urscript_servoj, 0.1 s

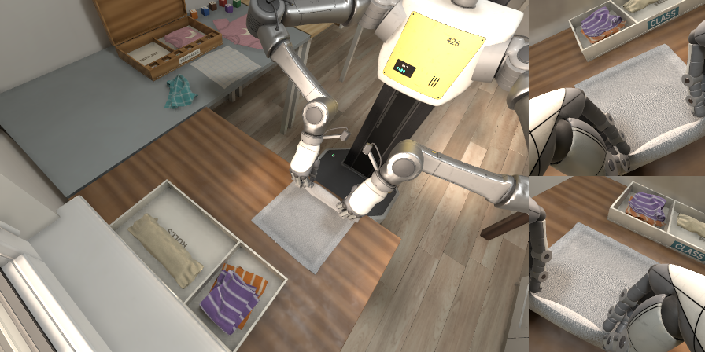R joints 82 52 -96 119 54 -55 103, 599 -71 69, -25 23 -94, 97 0 -26, 1, tips 17 42 134, 26 59 135, 7 61 135, -11 55 131. L joints 65 47 -73 117 52 -73 92, 599 56 69, -25 -22 -94, -97 0 26, 0, tips 18 -45 133, 25 -60 135, 6 -60 135, -11 -56 132. Torso joints 682. Base. Camera 1079 76 774, -46 -32 -83, -64 77 6
servoj([1.4282, 0.9134, -1.6826, 2.0719, 0.9465, -0.9685, 1.7930]) # right
rq_move(252) # right
set_thumb([0.017, 0.042, 0.134]) # right
set_index([0.026, 0.059, 0.135]) # right
set_middle([0.007, 0.061, 0.135]) # right
set_ring([-0.011, 0.055, 0.131]) # right
servoj([1.1297, 0.8177, -1.2789, 2.0497, 0.9106, -1.2789, 1.6137]) # left
rq_move(255) # left
set_thumb([0.018, -0.045, 0.133]) # left
set_index([0.025, -0.060, 0.135]) # left
set_middle([0.006, -0.060, 0.135]) # left
set_ring([-0.011, -0.056, 0.132]) # left
set_torso([0.682])
set_base([0.000, 0.000, 0.0000])

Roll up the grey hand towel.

servoj([1.4338, 0.9085, -1.6832, 2.0561, 0.9738, -0.9636, 1.7742]) # right
rq_move(255) # right
set_thumb([0.019, 0.063, 0.126]) # right
set_index([0.023, 0.047, 0.130]) # right
set_middle([0.006, 0.055, 0.132]) # right
set_ring([-0.011, 0.056, 0.131]) # right
servoj([1.1323, 0.8147, -1.2758, 2.0342, 0.9296, -1.2731, 1.6011]) # left
set_thumb([0.019, -0.062, 0.126]) # left
set_index([0.023, -0.048, 0.130]) # left
set_middle([0.006, -0.054, 0.133]) # left
set_ring([-0.011, -0.055, 0.132]) # left
set_base([0.000, 0.000, 0.0004])
